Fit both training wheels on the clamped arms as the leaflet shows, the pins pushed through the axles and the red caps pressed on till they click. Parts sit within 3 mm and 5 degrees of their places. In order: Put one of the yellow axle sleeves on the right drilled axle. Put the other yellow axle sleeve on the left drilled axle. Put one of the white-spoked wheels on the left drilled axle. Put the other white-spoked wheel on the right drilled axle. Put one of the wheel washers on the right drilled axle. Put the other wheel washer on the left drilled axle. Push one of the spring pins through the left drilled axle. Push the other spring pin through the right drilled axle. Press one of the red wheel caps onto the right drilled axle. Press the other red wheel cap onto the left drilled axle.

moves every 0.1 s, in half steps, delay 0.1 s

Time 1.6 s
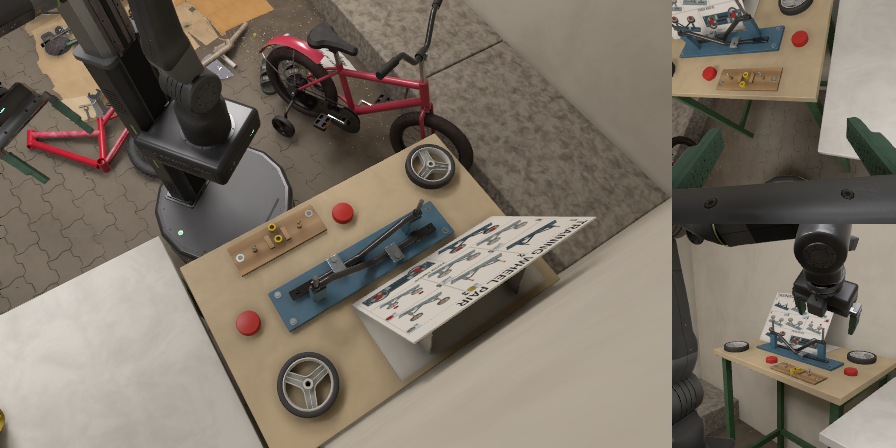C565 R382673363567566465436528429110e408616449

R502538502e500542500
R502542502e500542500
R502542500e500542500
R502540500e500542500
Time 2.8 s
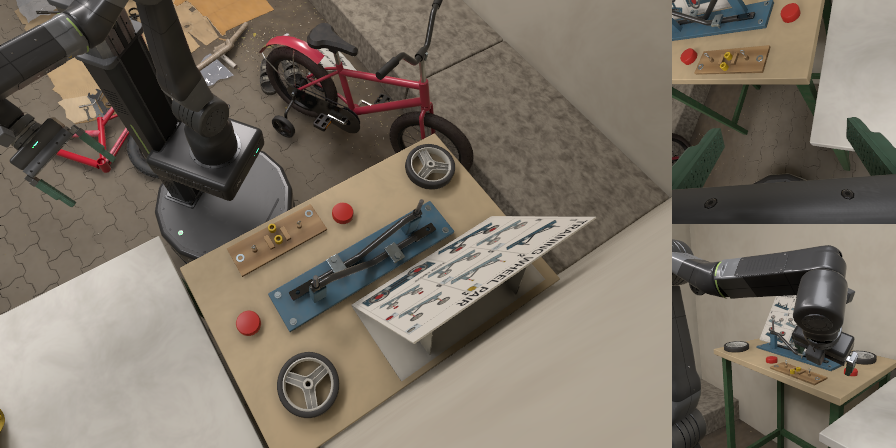C565 R382694363567566465436528429110e408639449

R502502502
hold
hold
R522506499498496500460
R544514498496490502460
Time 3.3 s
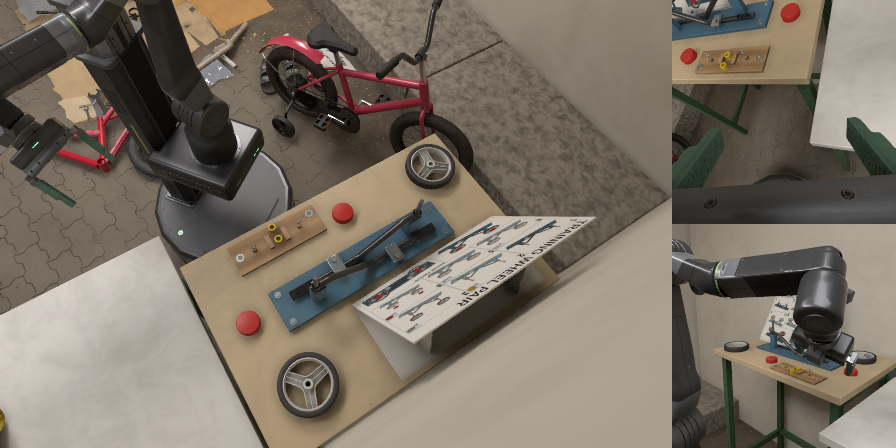C565 R382695363567565465436528429110e408639450

R572522496494484502460
R590528495490482503500
R602534494490478501460
R604534494490478501460
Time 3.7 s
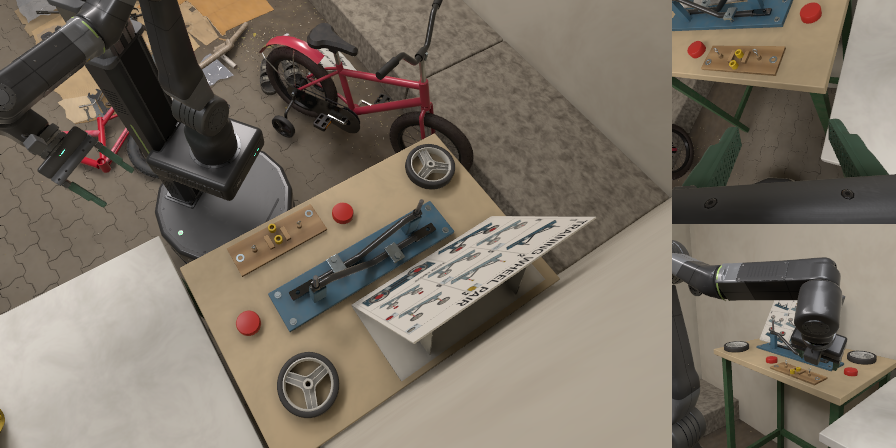C565 R398700362570565470445523420059e411639453

R604534494490478501500
R606534494488478501500
R606534494488476501500
R606534494490476501500
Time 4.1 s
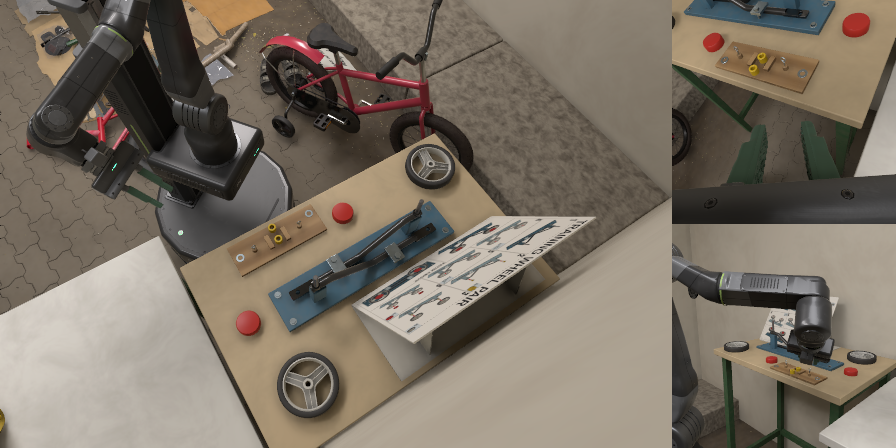C565 R421708360574563478459516410030e412639455

R604536494490478501500
R604536492488478501500
R604534492488478499500
R604534492490478499500
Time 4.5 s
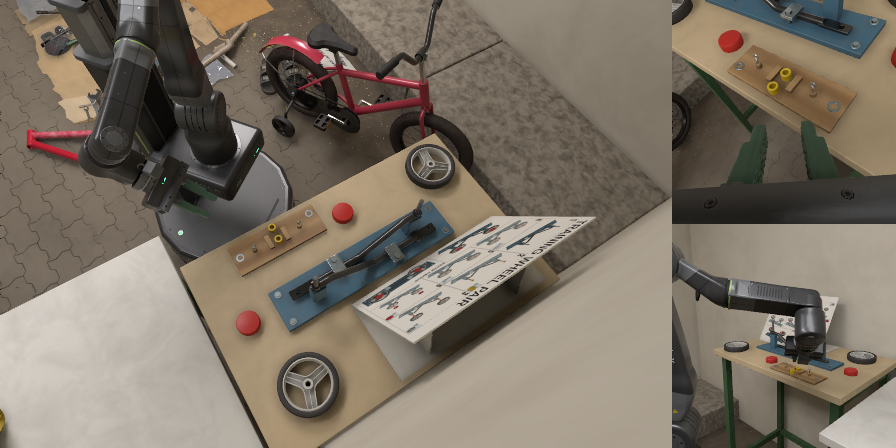C565 R443715359577562486475508403030e412639450

R600534494490478499500
R592530495490480499500
R570522496492486498500
R546514497496490498500
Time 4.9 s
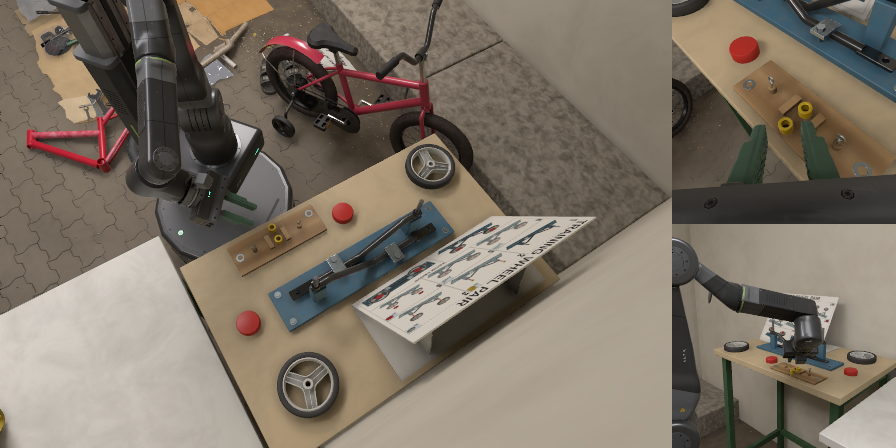C565 R464722357579561494491502400030e414639442

R524506499
R510502499498498498500
R502500500
hold
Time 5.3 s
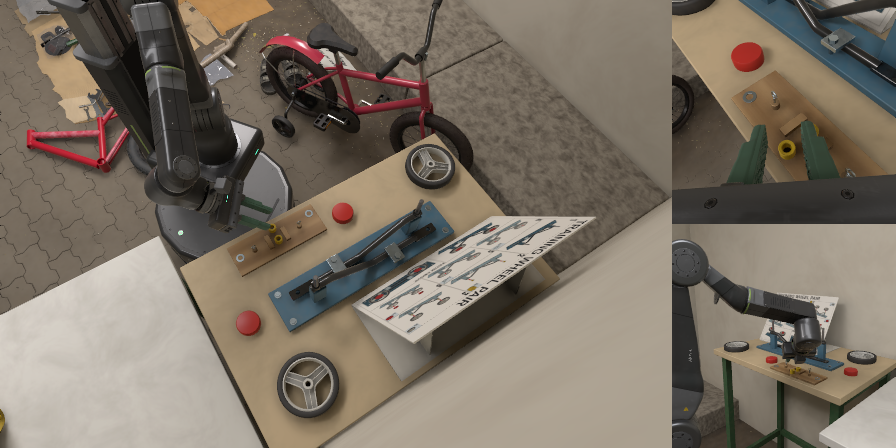C565 R468724357580560495494500400030e414640440

hold
hold
hold
R502498502
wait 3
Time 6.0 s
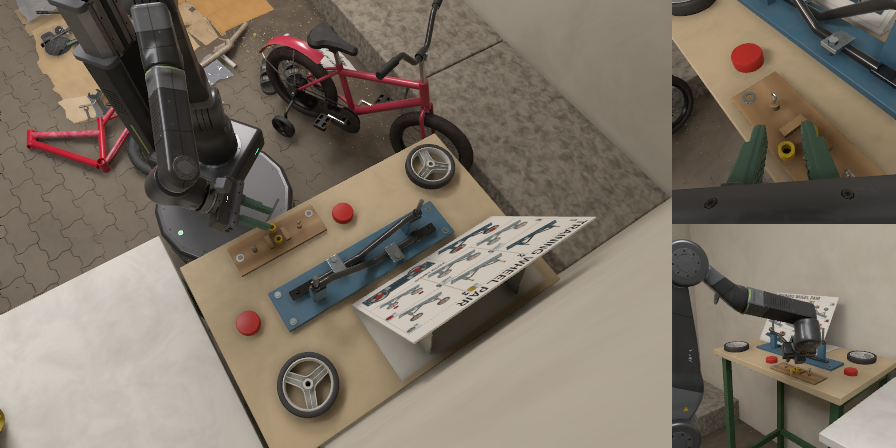C565 R468724357580560495494500400030e415640440

R504512502
R508528504
R508538504
R506540502500500502500
R504530500
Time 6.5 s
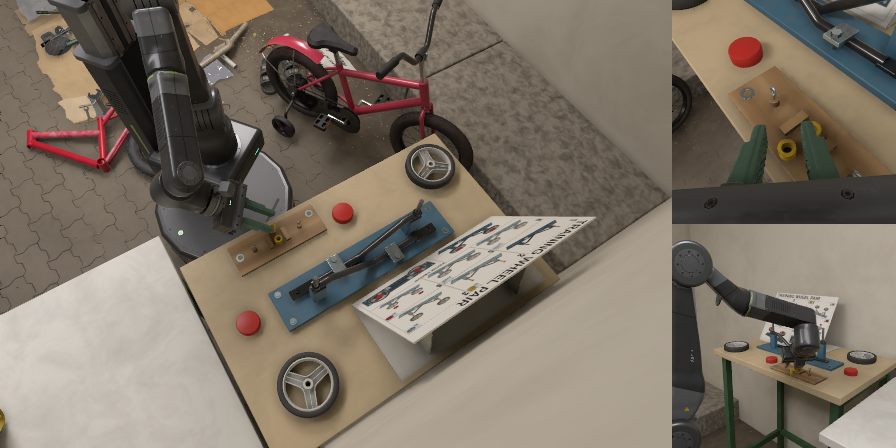C565 R470730357580560495494500400030e416640436

R502520502
hold
hold
hold
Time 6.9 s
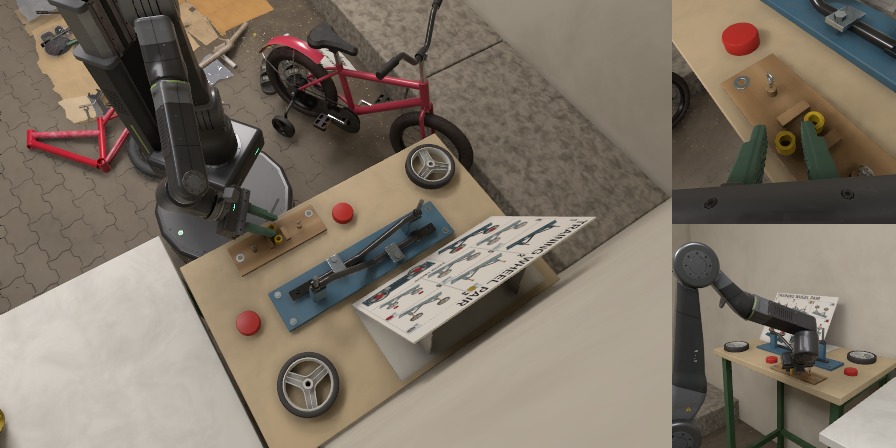C565 R470734357579561495494500400030e416641434

R500500502500500500486
hold
hold
hold
hold
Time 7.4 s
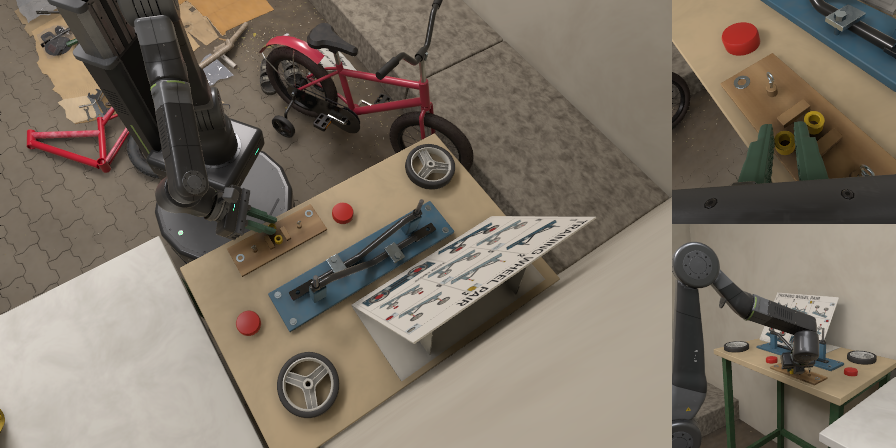C565 R470734357579561495494500400018e416641434

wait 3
R502484500
R504470496500502500500
R513458481500508500500
R524452461500514500500
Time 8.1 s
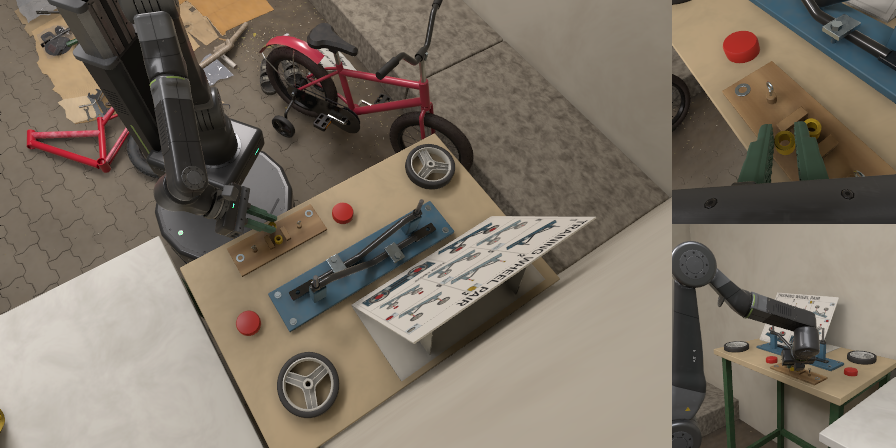C565 R471729355579561493491500400018e416640437

R531444442500518500500
R536438432500522500500
R538434428498524500500
R538434430498524500500
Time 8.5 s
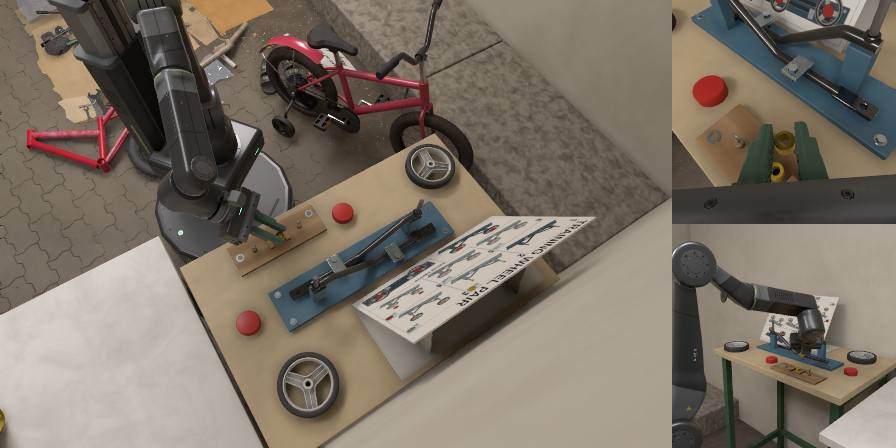C565 R478716341577561481476500403018e417640436

R538436430500524500500
R538436430500524500500
R536438434498522500500
R533442440498520498500
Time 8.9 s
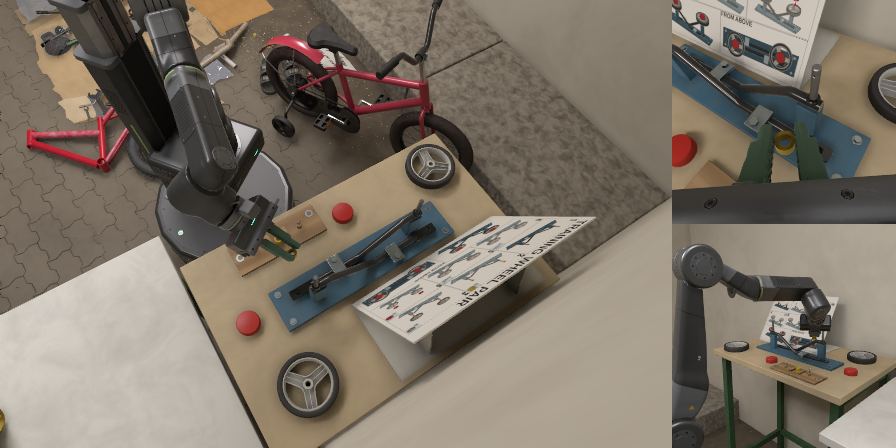C565 R487702326573561469460500408018e421641432

R523456455498516498500
R514472471498510500500
R507486486500506500500
R504492496
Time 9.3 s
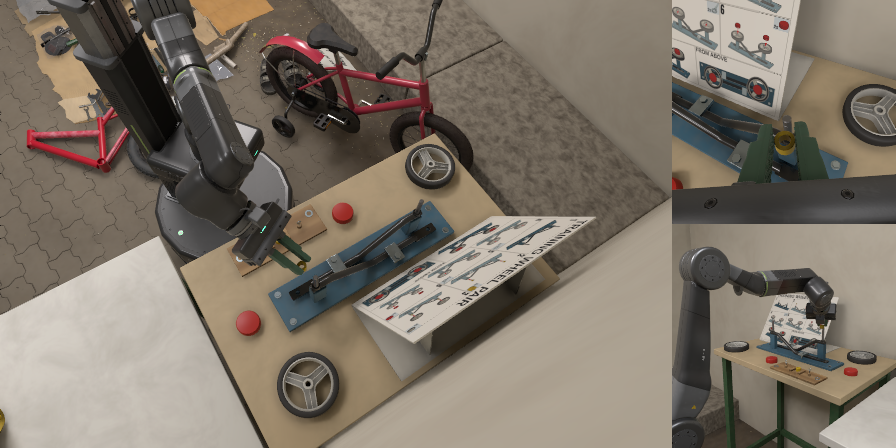C565 R490696318570561463453500412018e423642429

hold
R498498502498500500500
hold
hold
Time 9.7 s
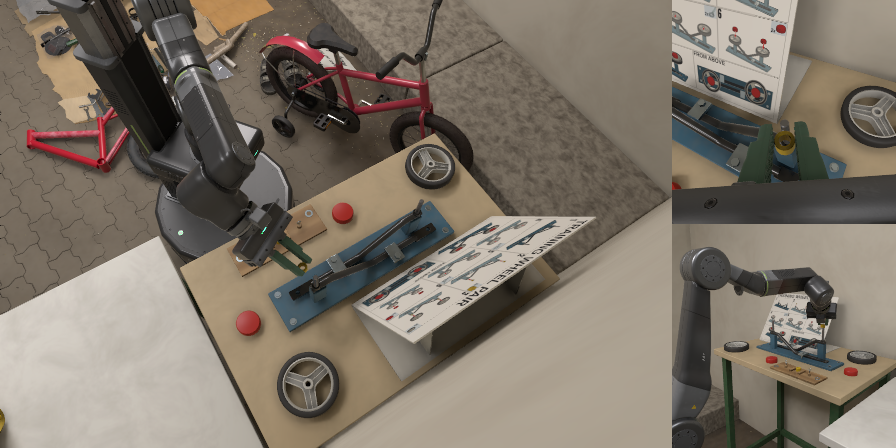C565 R490695318570561462452500412018e423642429

R516498495
R531500486
R533506486
R521508489500500498500
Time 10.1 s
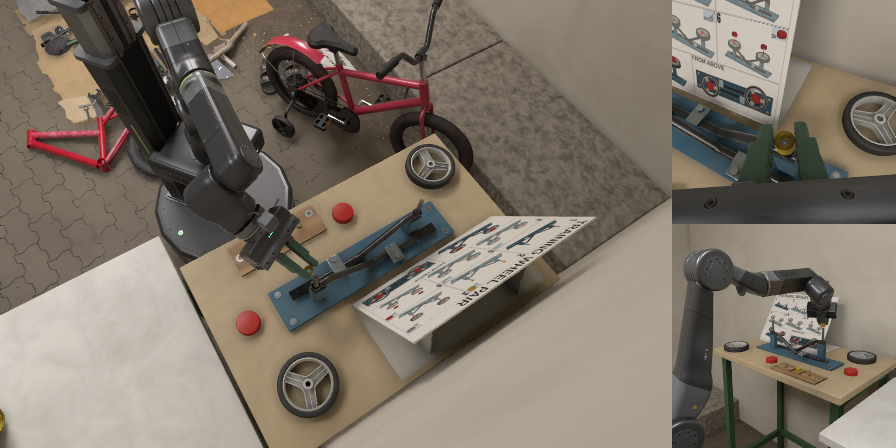C565 R495696315570561462452500412018e426643426

R510508495
R504514500
R502522504
R500532504
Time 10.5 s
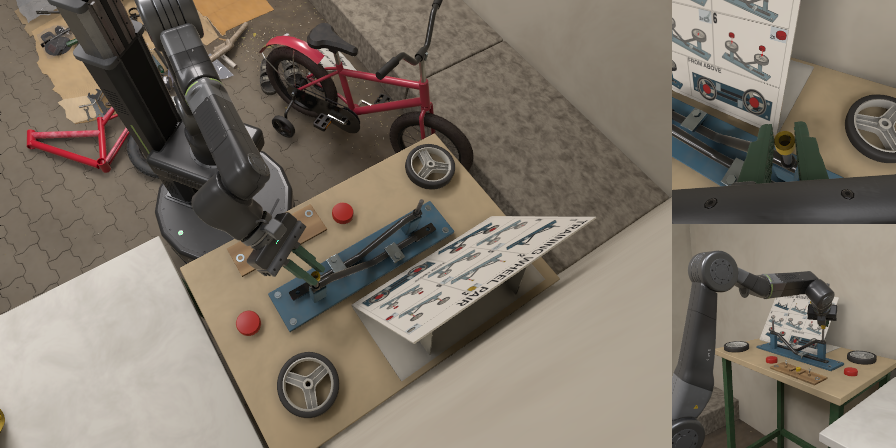C565 R497700314570560462452500412018e427644424

R498542502
R500548502
R500540502
R498526504
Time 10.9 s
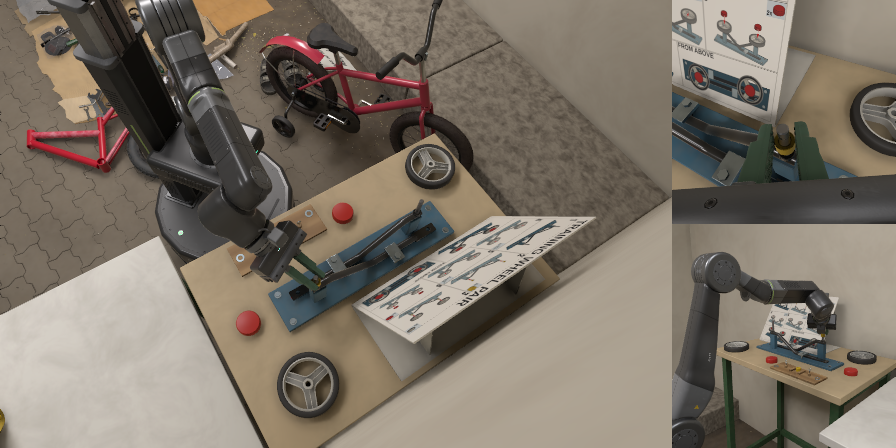C565 R497709314570560462452500412018e428645422

R498512504
hold
hold
R500498502500500500514
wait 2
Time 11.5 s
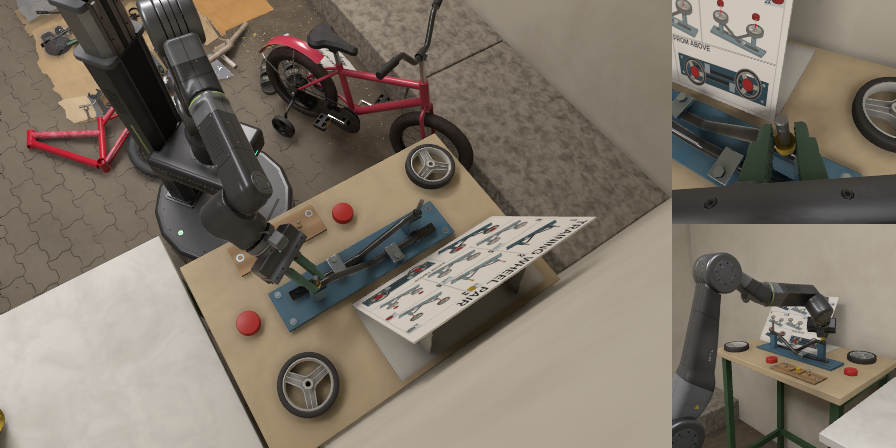C565 R497711315570560462452500412018e428645421

hold
hold
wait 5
R490488509
R479478515
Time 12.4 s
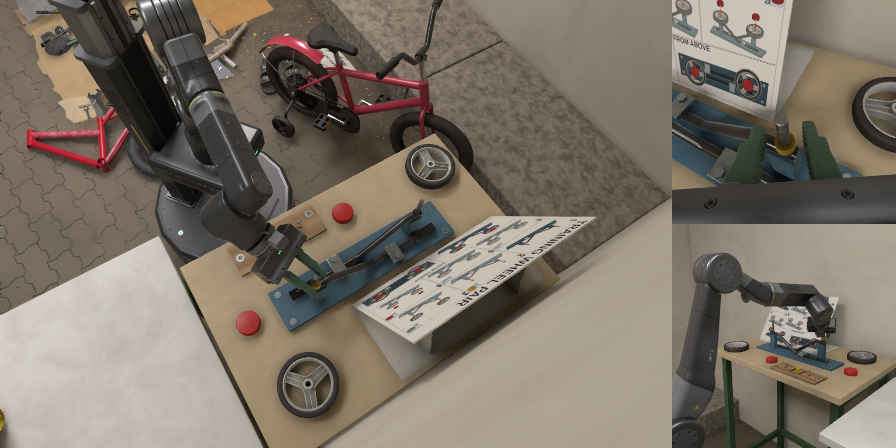C565 R497710315570560462452500412032e427645422

R471472520500498500500
R469478526500494500500
R468500540500480502500
R465522556500464500500
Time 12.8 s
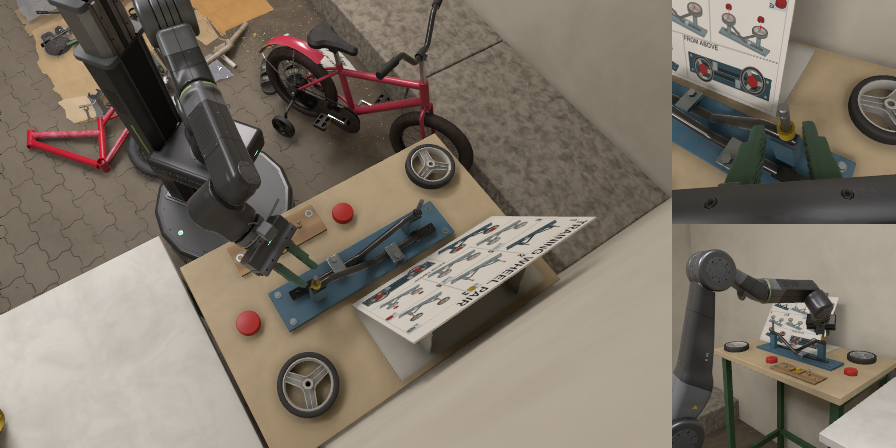C565 R491706319572560465456500410032e423643427

R464538564500456500500
R462542570500452500500
R462542572500450500500
R460542572500450498500
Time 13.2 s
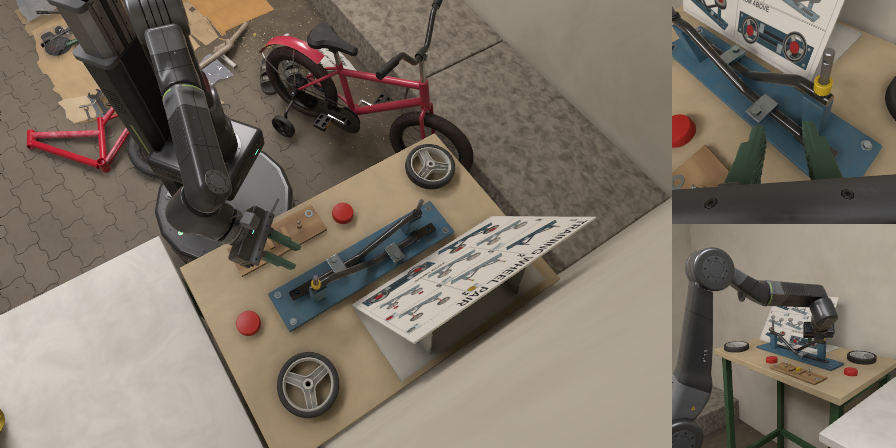C565 R483714333579560489487500401032e420643425

R460542570502450500500
R464540564502454500500
R473532550500466500500
R482520535500476500500
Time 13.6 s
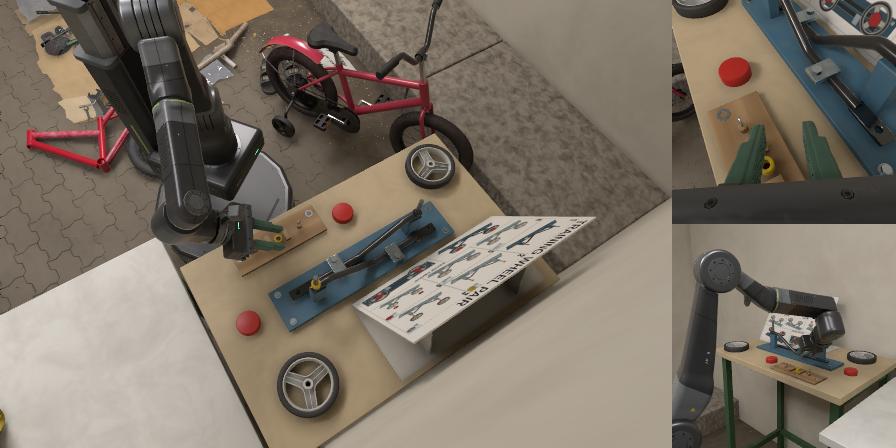C565 R475723347579560516520500402032e419644420

R489508521
R494504508502494502500
hold
hold
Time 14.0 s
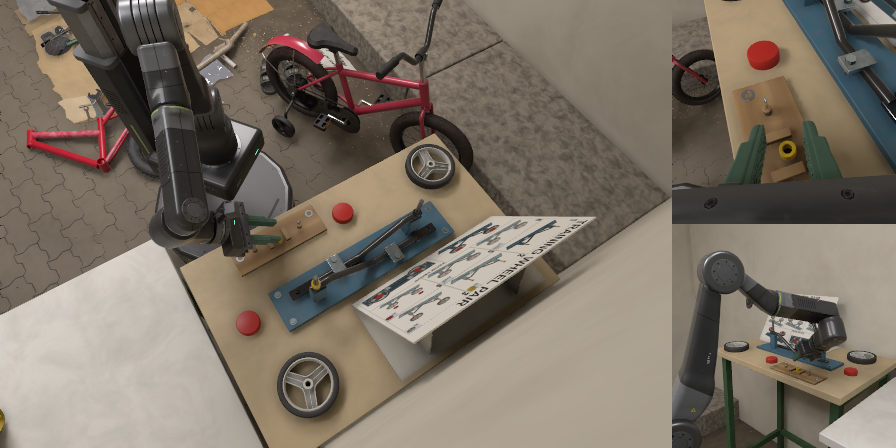C565 R472725350577560523528500404032e419645419

hold
R504514502
R508530504498500500500
R510540503
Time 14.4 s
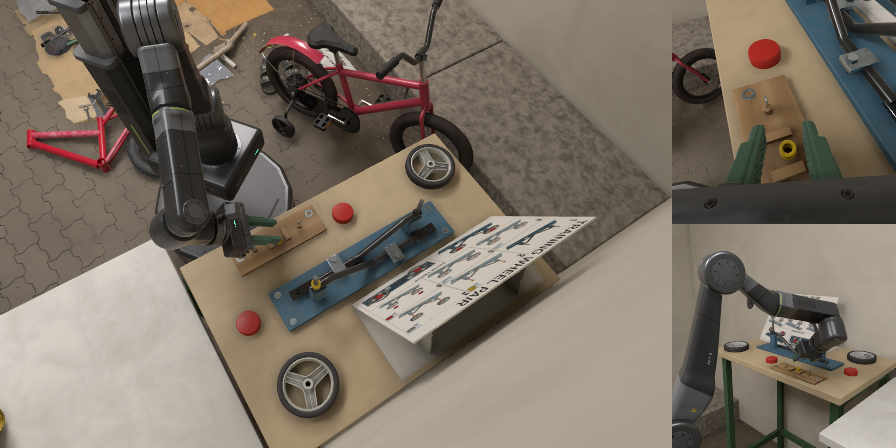C565 R473727350576560523529500404032e420645418

R508540504
R504532502
R502522502
R500510502
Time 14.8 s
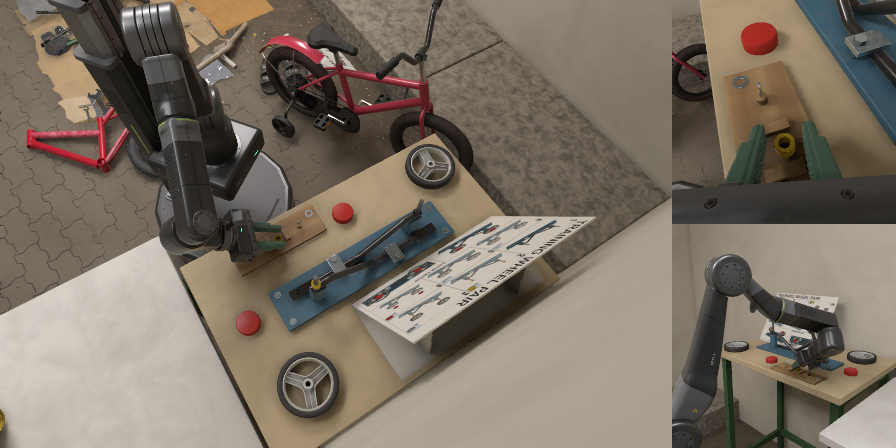C565 R474735350576560523529500404032e421647414

hold
hold
R500498502500500500483
hold
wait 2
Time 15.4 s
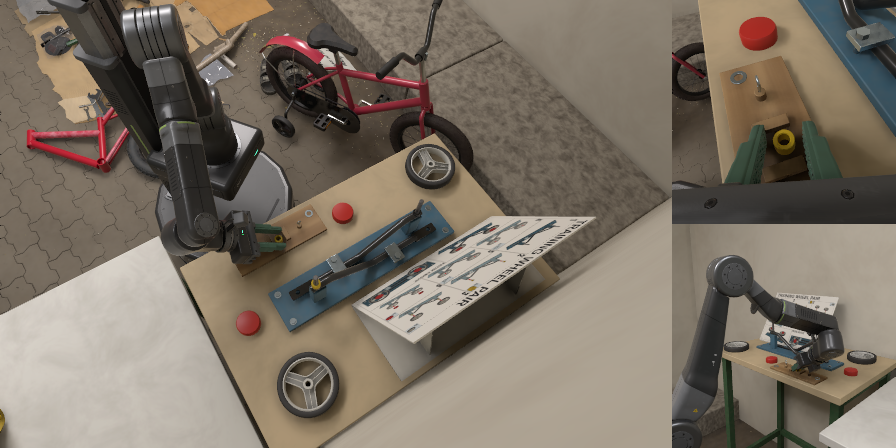C565 R474736350576560523529500404031e421647414

hold
hold
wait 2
R500484502
R506468504
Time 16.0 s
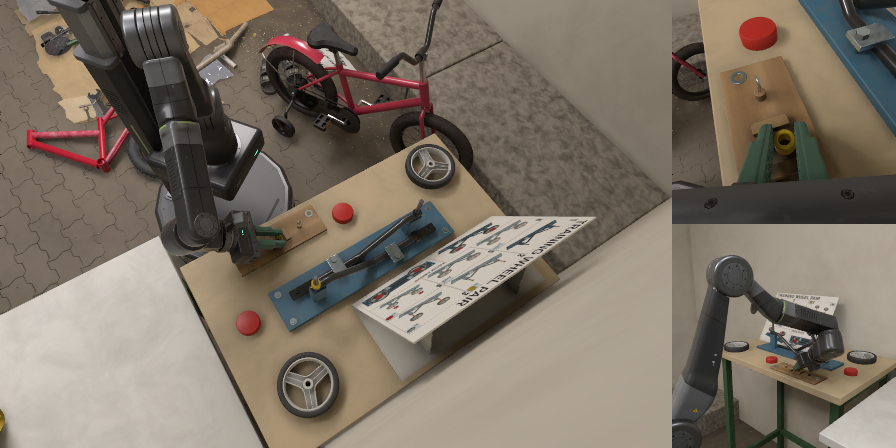C565 R475734350577560523529500404018e421646415

R528458506500506500500
R555454509500510500500
R575446510498512498500
R583440511498514498500
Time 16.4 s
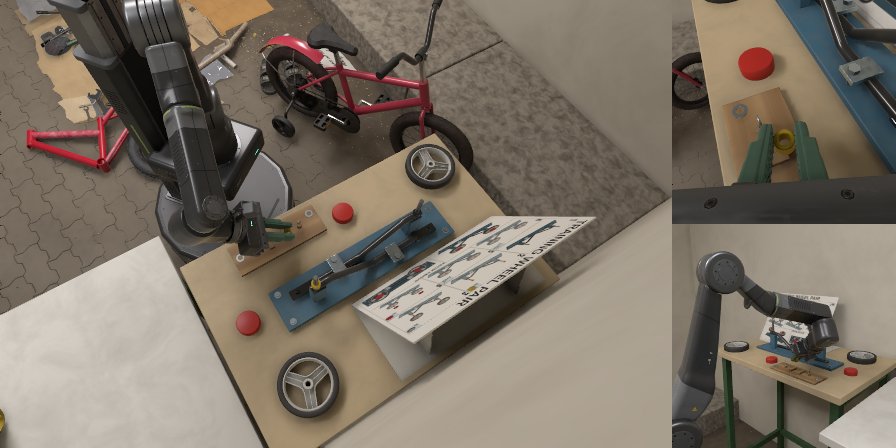C565 R485725351578560518523500403018e422644422

R587438511500516500500
R587442511500516500500
R589444513500516498500
R591448513500516498500
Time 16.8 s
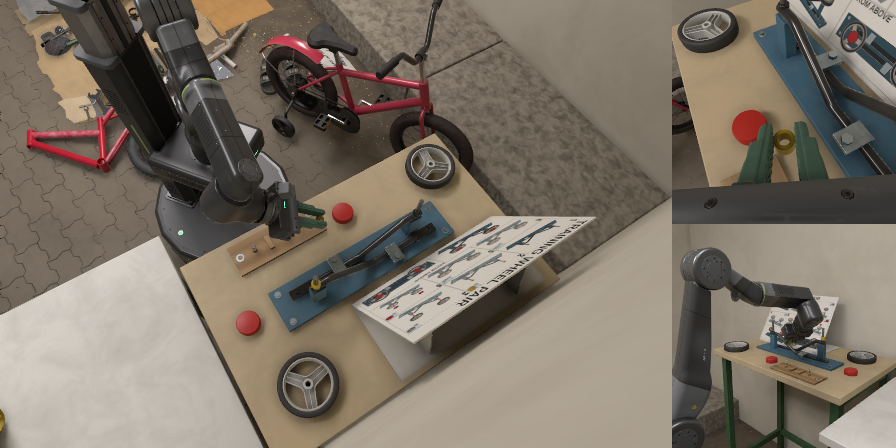C565 R504712354579560509511500401018e425642430

R595452513500518500500
R595458513500518500500
R597462515498518498500
R597466513498518498500
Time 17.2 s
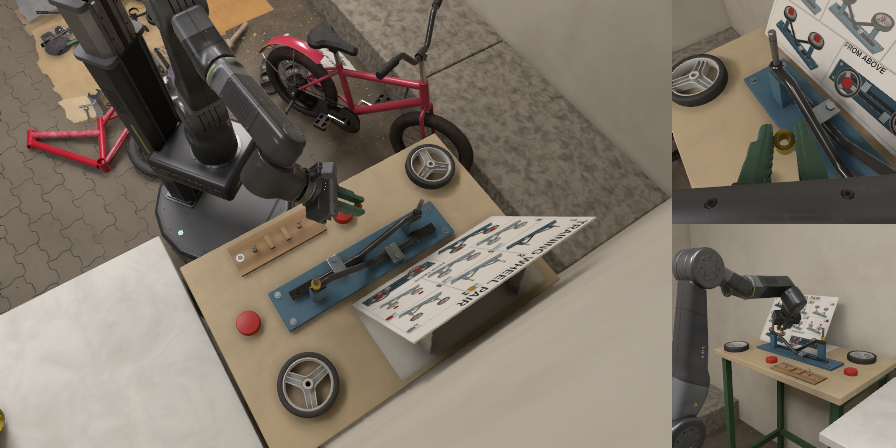C565 R525703356580560499498500400018e429642433

R595470513500516500500
R587474513500516500500
R567482510498512498500
R542486508498508498500
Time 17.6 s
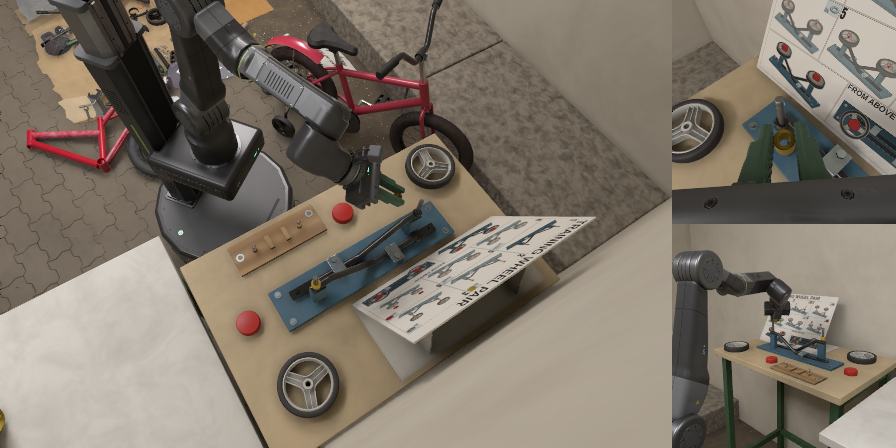C565 R543698358579560490487499401018e436643434

R520492503
R506496502
hold
hold
hold
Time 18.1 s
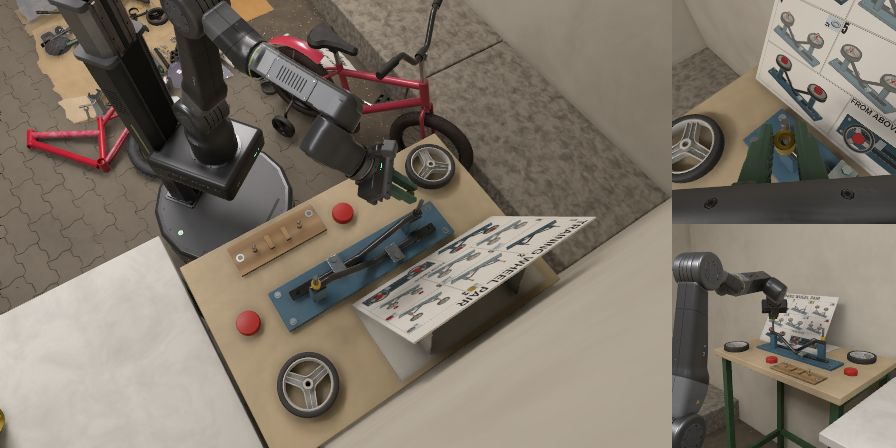C565 R546697359579560488486499401018e437644433

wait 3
R514500497
R532502494502502500500
R536506496
R526506499
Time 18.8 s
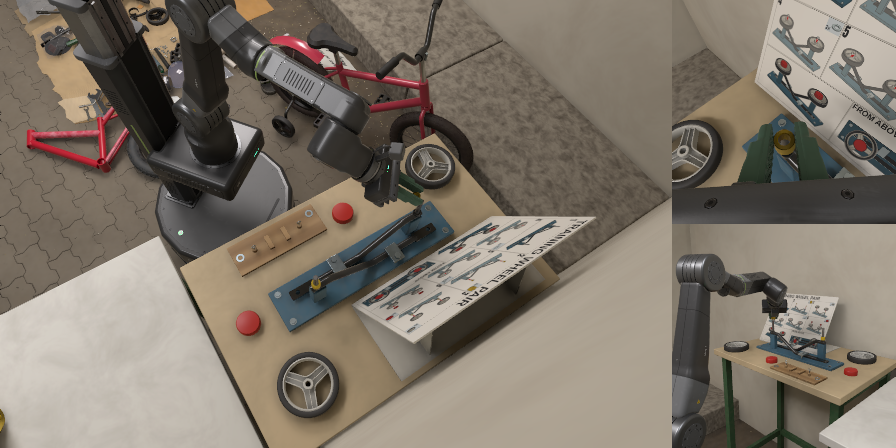C565 R551698358579560488485500401018e441645431

R512508499
R502512500
R498522502
R498534502
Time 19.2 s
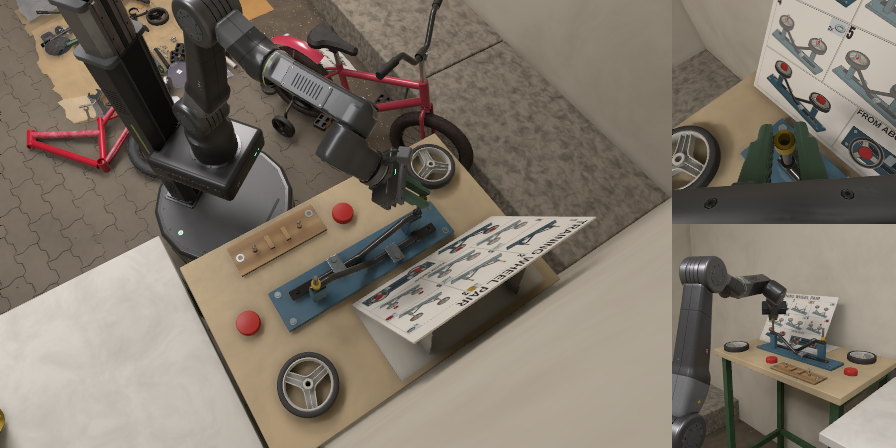C565 R553701357579560488485500401018e443646430

R498544500
R498548500
R498538502
R498526502
